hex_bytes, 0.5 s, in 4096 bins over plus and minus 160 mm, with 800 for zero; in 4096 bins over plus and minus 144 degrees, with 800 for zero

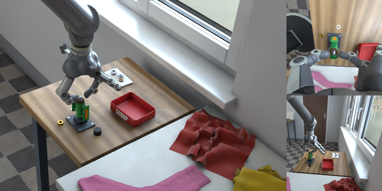R -123 906 1158, 0 100 0, 77 0 64, 26, tips 0 -26 158, 30 125 157, 0 23 160, -30 125 157. Base. Camera 1007, 5 60 80, 100 -8 0

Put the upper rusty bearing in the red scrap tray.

7FE802839800800800D7B8008198008008008008007E0801800800800800800800
